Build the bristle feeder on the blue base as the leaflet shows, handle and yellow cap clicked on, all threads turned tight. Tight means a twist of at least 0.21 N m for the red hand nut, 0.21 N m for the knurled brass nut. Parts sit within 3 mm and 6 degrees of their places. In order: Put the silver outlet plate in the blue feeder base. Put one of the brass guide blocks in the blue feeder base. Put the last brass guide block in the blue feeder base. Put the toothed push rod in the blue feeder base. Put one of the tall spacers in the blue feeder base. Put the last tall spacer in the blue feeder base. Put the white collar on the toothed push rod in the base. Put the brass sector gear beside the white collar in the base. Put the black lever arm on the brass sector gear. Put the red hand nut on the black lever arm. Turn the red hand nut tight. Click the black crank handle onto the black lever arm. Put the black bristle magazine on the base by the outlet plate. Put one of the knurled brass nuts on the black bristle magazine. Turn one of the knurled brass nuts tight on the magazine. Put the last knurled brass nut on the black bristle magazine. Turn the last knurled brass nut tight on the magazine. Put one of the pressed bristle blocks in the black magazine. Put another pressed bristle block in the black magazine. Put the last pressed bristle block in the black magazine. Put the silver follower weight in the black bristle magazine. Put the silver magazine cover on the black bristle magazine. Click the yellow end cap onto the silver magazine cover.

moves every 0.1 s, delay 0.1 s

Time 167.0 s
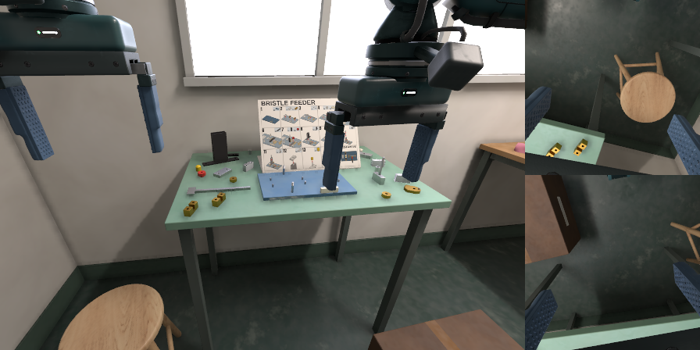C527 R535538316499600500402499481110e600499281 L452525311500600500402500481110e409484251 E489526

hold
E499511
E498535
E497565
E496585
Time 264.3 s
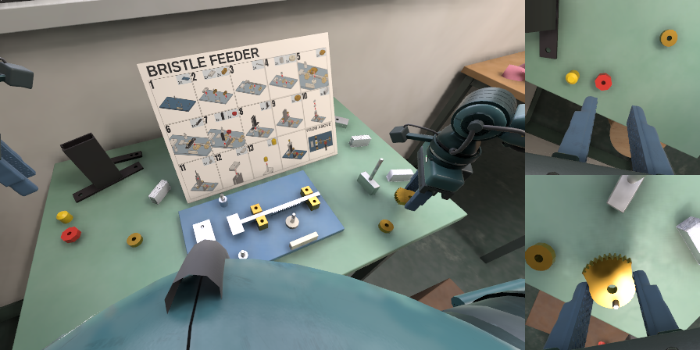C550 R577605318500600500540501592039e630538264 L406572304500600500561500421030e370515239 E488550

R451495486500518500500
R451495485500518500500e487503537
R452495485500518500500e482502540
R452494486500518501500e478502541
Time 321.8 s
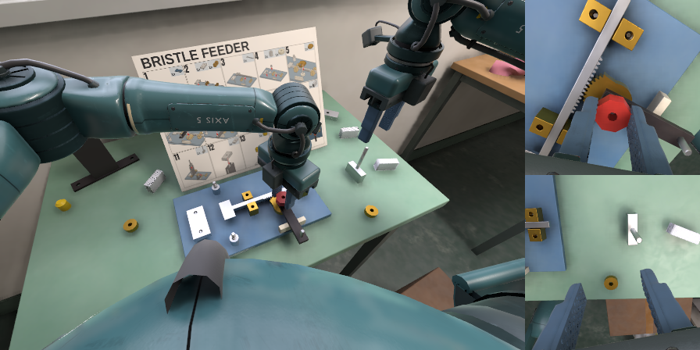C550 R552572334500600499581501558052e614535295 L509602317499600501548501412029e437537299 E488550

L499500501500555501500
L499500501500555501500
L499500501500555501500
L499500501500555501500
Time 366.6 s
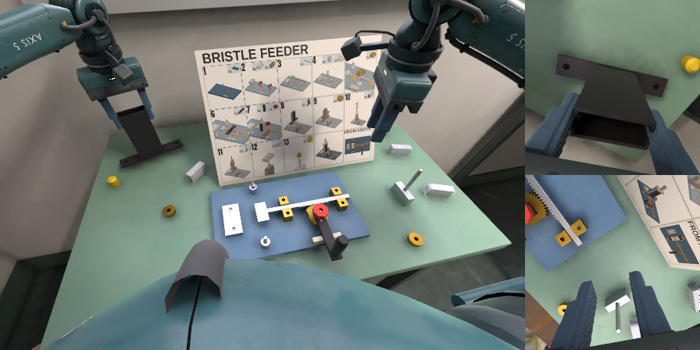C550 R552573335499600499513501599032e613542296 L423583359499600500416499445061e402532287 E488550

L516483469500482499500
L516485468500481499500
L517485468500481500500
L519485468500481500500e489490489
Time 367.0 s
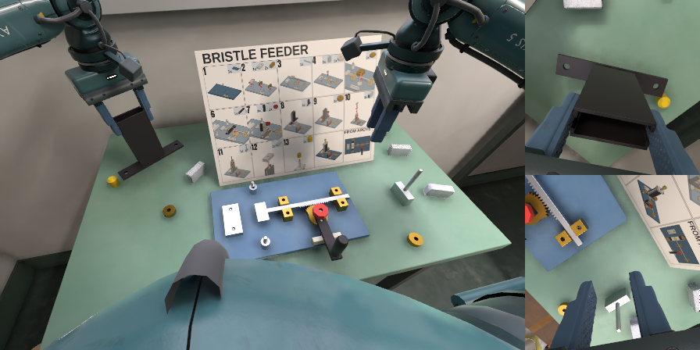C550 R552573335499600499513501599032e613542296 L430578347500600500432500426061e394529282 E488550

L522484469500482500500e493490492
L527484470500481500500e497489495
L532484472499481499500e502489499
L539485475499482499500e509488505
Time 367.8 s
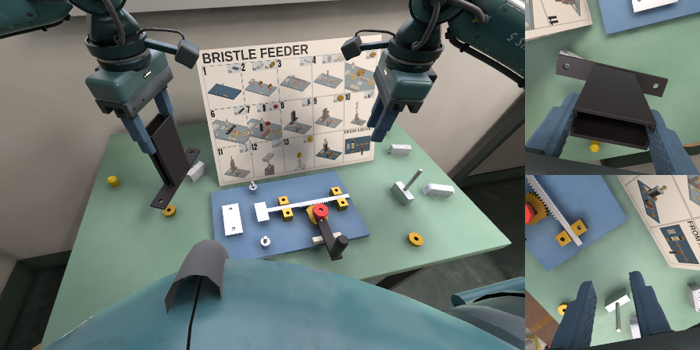C550 R552573335499600499513501599032e613542296 L456567325499600500479500402061e396520282 E488550

L551486484500485500500
L551487484500484500500
L549488484500485500500
L544494486501487500500
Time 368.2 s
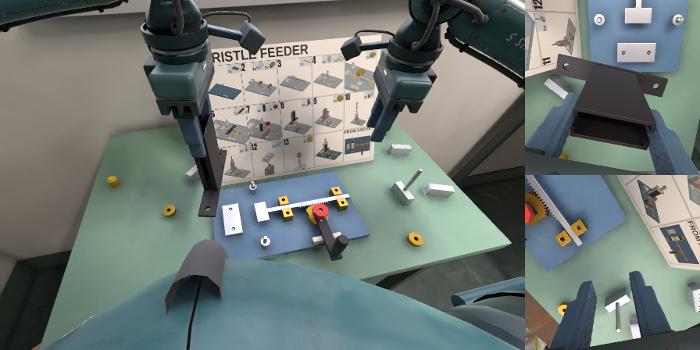C550 R552573335499600499513501599032e613542296 L477562318499600500501500400061e410515288 E488550

L537502488501489500500
L528515491500491500500
L520523494500493499500
L512527496e508509505
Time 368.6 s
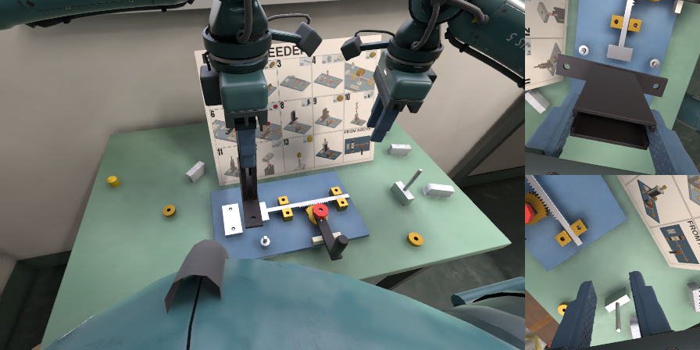C550 R552573335499600499513501599032e613542296 L493563313499600501517501402061e422513292 E488550

L505524497500499500500e504509504
L501514499e502505502
L500504499e501502501
Le500500500
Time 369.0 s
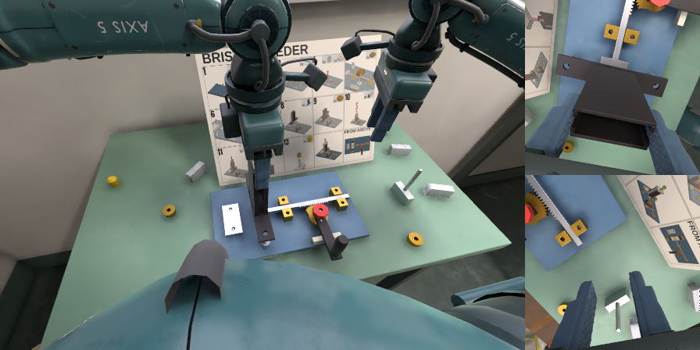C550 R552573335499600499513501599032e613542296 L497573312499600501521501402061e424516294 E488550

hold
L500498500
L500499500499499500500
L500500500
L500501500
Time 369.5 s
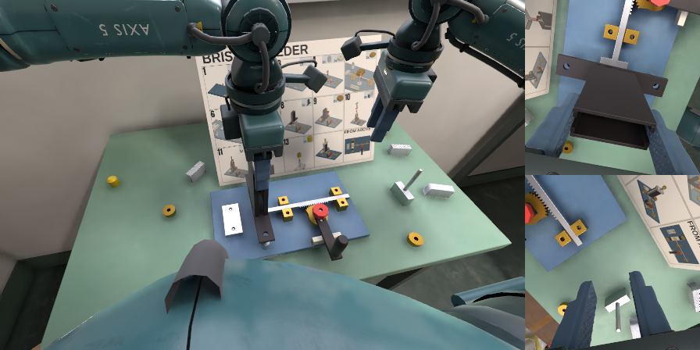C550 R552573335499600499513501599032e613542296 L497573312499600500521500402061e424517294 E488550

L500502500
L500503500
L500505500
L500508499
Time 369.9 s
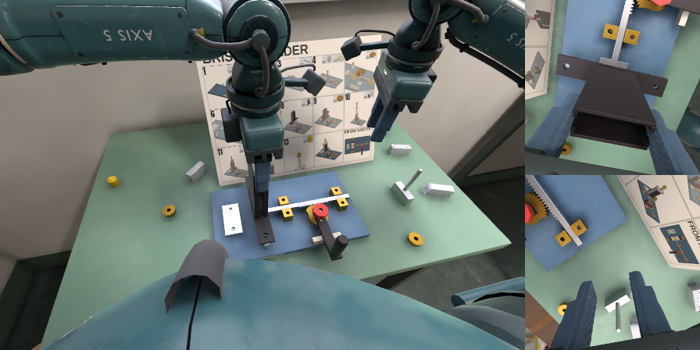C550 R552573335499600499513501599032e613542296 L496575312499600500521500402061e424518295 E488550

L500510499
L500508499
L500504500
hold
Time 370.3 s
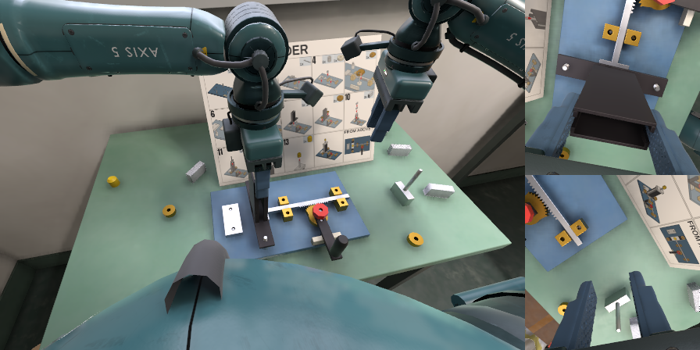C550 R552573335499600499513501599032e613542296 L496579312499600500521500402061e424520295 E488550

L500499500
hold
hold
L500501500500500500512
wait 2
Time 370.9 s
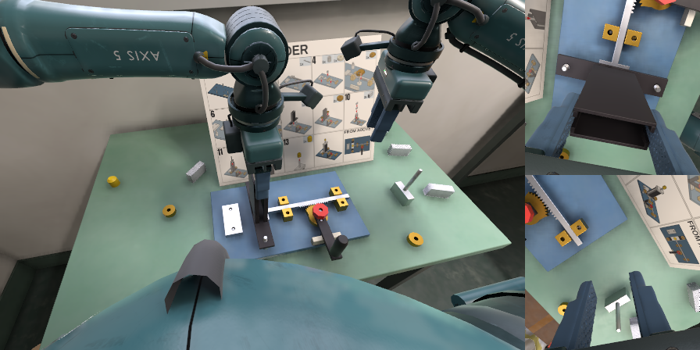C550 R552573335499600499513501599032e613542296 L497580312499600500521500402065e424520295 E488550

hold
L500494500
L500484500
L499472500500500499500
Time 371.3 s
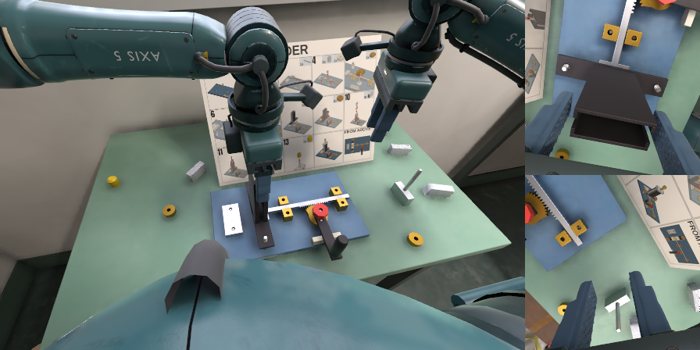C550 R552573335499600499513501599032e613542296 L497579312499600500521500402073e424520295 E488550

L496465500500499499500
L490471501501498497474
L482487501501497494500
L473507502502495491500e458508487
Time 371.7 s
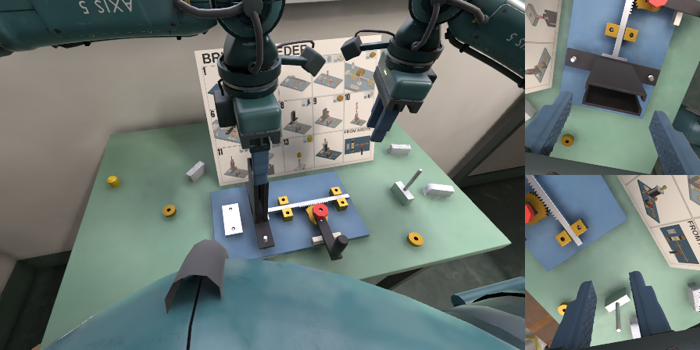C550 R552573335499600499513501599032e613542296 L495567312501600501523500403071e421515293 E488550

L466523503503494488500
L463532503504493487500
L462535503504493487500
L462534503504493488500
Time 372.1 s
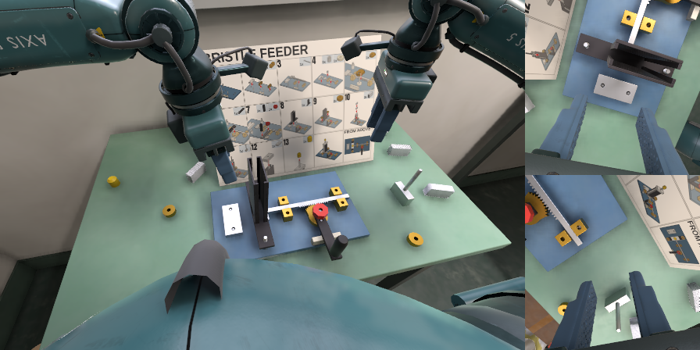C550 R552573335499600499513501599032e613542296 L482574313517598506530500405047e402522286 E488550

L462534503505493488500
L462534503505493488500
L462533504506493488500
L462532504506493488500
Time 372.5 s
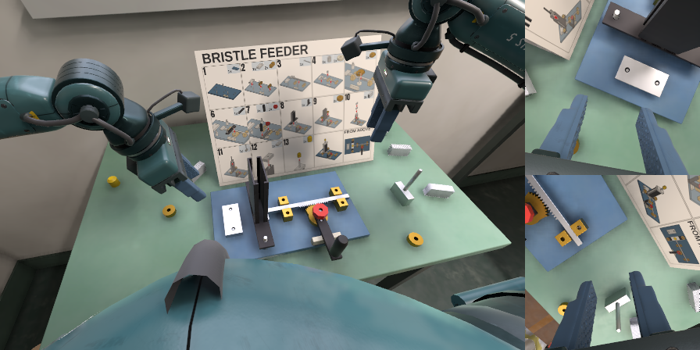C550 R552573335499600499513501599032e613542296 L466589314533593515540500408047e382535271 E488550

L462533504506493488500
L466530504505494490500
L474526503504496492500e488510470
L485517502503497495500e494505483
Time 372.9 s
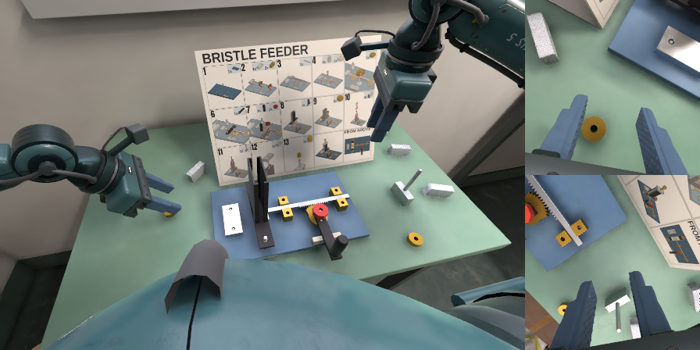C550 R552573335499600499513501599032e613542296 L451602316546585526548500413047e371545252 E488550

L494508501e498501494
hold
L500500500
hold
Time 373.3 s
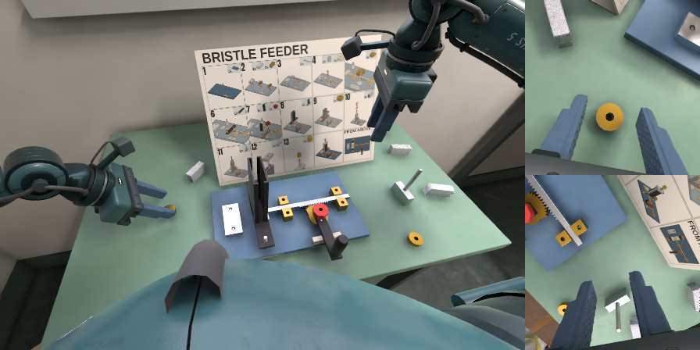C550 R552573335499600499513501599032e613542296 L447607316549582529551501414047e369546247 E488550

L500505500
L500513500500501500500
L501517500
L501513500
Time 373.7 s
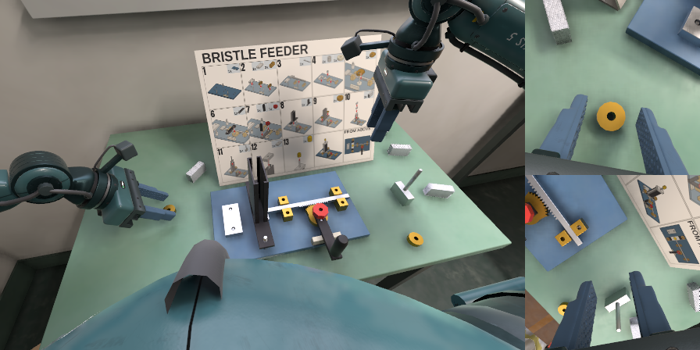C550 R552573335499600499513501599032e613542296 L447610316549582529550501413047e369546248 E488550

L500507500
hold
hold
hold
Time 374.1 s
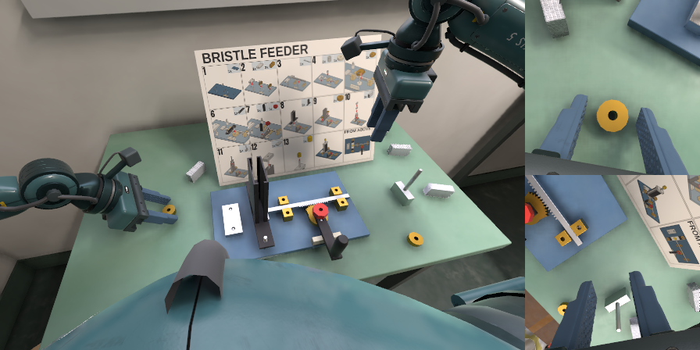C550 R552573335499600499513501599032e613542296 L447613316549582529550501413047e370548248 E488550

L500500500500500500460
L500500500500500500460
L500500500500500500460
L500500500500500500465
hold
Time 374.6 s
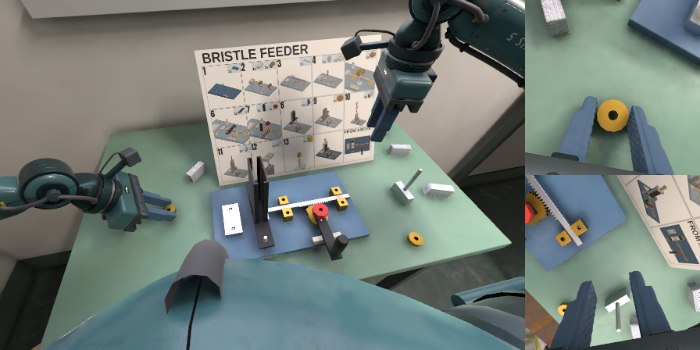C550 R552573335499600499513501599032e613542296 L447613316549582529550501413028e370548248 E488550

hold
L501495500
L501487500
L508482503500502500500
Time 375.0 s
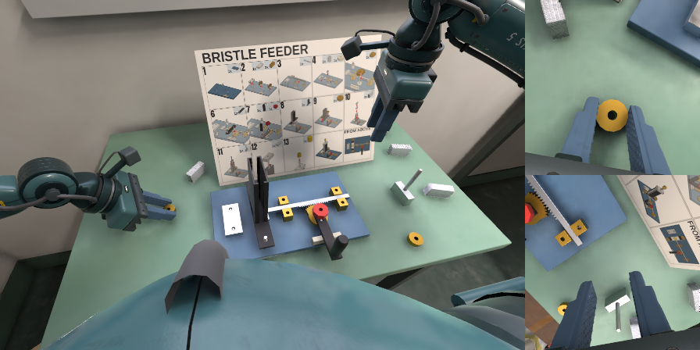C550 R552573335499600499513501599032e613542296 L447612316549582529550501413027e370548248 E488550

L521484506500505500500
L534486509500507500500
L544487511500509500500
L549486513500510500500e525498544
